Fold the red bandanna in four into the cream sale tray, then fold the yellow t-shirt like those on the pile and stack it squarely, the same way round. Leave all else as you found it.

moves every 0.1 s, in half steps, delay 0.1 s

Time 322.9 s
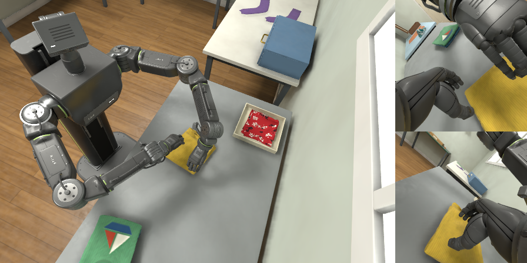C557 R493728376514597519556476579051t512508604i517571605m503571605r490572602l477574592e414692307 L519728358510598515557482580051t512493604i518429605m503429605r489428602l477426592e505669437

R492502492502500499500
L496500502500500500500
hold
hold
L498498501
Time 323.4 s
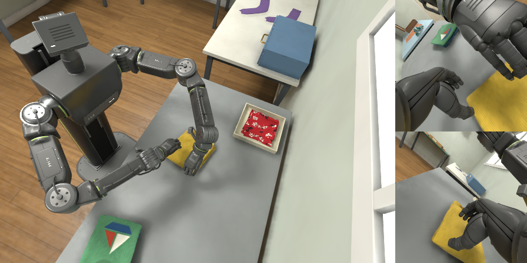C557 R491729372515597521556474579051t512508604i517571605m503571605r490572602l477574592e410694305 L516729355512598517556479580052t512493604i518429605m503429605r489428602l477426592e504669434

hold
R502498504
hold
hold
hold
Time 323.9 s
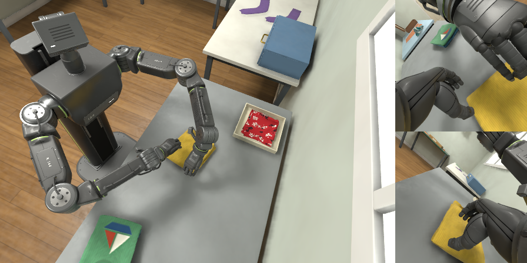C557 R491729372515597521556474579051t512508604i517571605m503571605r490572602l477574592e410694305 L516729355512598517556479580052t512493604i518429605m503429605r489428602l477426592e504669434

hold
R496512502496500502500 L502512504496500502500
R495526502493500505500 L504524505493500505500
R495536502492500506500 L505536507492500506500e504524505
R496538502490500507500 L505540507492500506500e504530505
R496538502492500506500 L503540507492500506500e504530505
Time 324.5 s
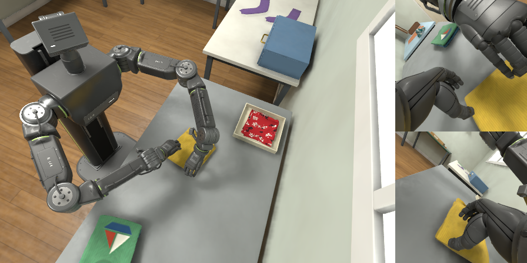C557 R491734372513598518556478580051t512508604i517571605m503571605r490572602l477574592e411694305 L517733355509599514557483581052t512493604i518429605m503429605r489428602l477426592e505671435

R496540502493500503500 L501540506493500505500
R498540501495500502500 L499540503
R498538501 L498538501
R498532501 L498532501
R496526502 L498524501
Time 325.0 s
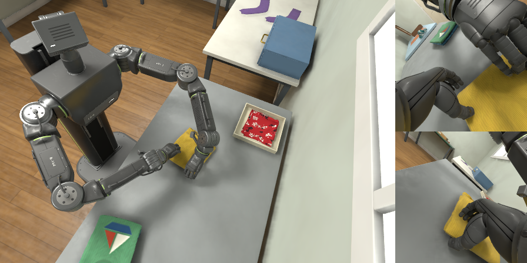C557 R491742372510599514557483581051t512508604i517571605m503571605r490572602l477574592e412697307 L517742355507599510557488581052t512493604i518429605m503429605r489428602l477426592e505677436

R499518503 L498518501
R498514501t500502500i500498500m500498500r500498500l500498500 L498512501t500499500r500503500l500503500
R498508501502500499500t501505500i500497500m500499500r500494500l500493500 L498508501t500494500i500503500m500501500r500506500l500506500
R498504501504500498500t500502500m500498500r500498500l500499500 L498504501501500497500t500497500m500502500r500502500l500502500
Rt500503500m500499500r500495500l500496500 L498502501503500497500t500496500i500502500m500501500r500504500l500504500
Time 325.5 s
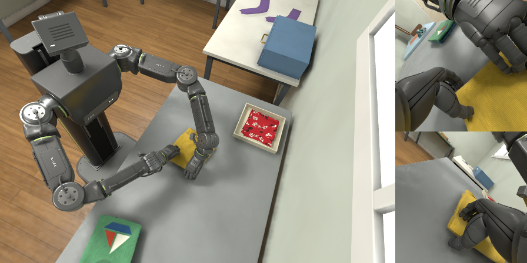C557 R490745372510598514557482581049t512508604i517570605m503570605r490569602l477569592e412699307 L517745355507599510557488581049t512491604i518430605m503429605r489432602l477431592e505679435

R498504501505500496500t501509500i500496500m500498500r500496500l500497500 L498500501505500496500t501491500i500504500m500503500r500504500l500503500
R498504501505500496500t501515499i500493500m500496500 Lt500496500m500505500r500503500l500502500
R498504501505500496500i500493500r500497500 L498500501505500498500t500497500i500502500m500502500r500503500l500503500
R498504501505500498500t501515497i500491499m500494499r500496500l500496500 Lt500491499i500505500m500503500r500504500l500504500
R498500501505500498500t501514496i500490498m500492499r500494500l500494500 L498500501505500496500t501488498i500507499m500503499
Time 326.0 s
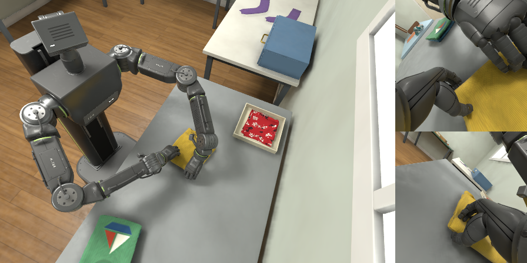C557 R491745372512598517556479580031t513521604i517564605m503567605r490564602l477566592e411700307 L517745355509599513557484581041t513487604i518434605m503433605r489435602l477434592e505679434

R498500501505500498500i500490498m500492499r500494500l500494500 Lt501484497i500510499m500505499r500503500l500503500
R498500501505500496500t501508498i500492499m500493500r500494500l500495500 L498500501505500496500t501484496i500509498m500506499r500504500l500503500
Rt500505499i500493499r500495500l500496500 Lt501487497i500508499m500506500r500504500l500504500
R497500499503500497500t500506499i500493499m500496500r500496500l500496500 L498500501505500496500t501490498i500507499m500505500r500505500l500505500
R497500499504500498500t501506499i500494499m500495499r500496500l500496500 Lt500493498i500506499m500505499r500504500l500505500
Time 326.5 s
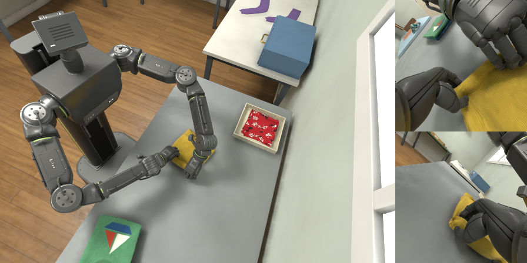C557 R491745373515597520556475579012t513532601i518555604m503558605r490557602l477558592e410702307 L517745356511598516556480580014t514469601i518445604m503440604r489442602l477440592e504678433

R497500499505500498500t501507498i500494499r500496500 L496500500505500498500t500493498i499505499m500505499r500505500l500505500
R498502501505500498500t501507498i500493499m500495499r500496500l500497499 L496500500505500498500i499505499
R498502501t501508497r500496500l500497499 Lt500494498m500503500r500503500l500503500
R498500501503500497500i499493498 Lt500493498i500505499r500502500l500502500
Rt501507498r500496500l500498500 Li500505499m500502500r500502500l500502500
